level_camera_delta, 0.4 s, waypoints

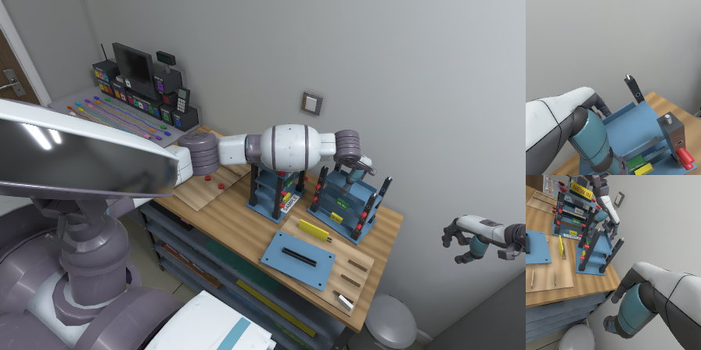R 598 685 455, -1 100 1, -20 -1 98, 16, tips 22 32 153, 23 84 155, 9 54 92. L 371 706 740, 1 100 0, -68 1 -73, 64, tips 20 0 153, 22 -114 155, 9 -56 78. Base. Camera 890, 3 67 74, 100 -5 0

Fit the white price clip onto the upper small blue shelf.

R500500500500500500499t500500500i500501500m500500500 L500500500500500500509t500506500i500492500m500502513 B500500500
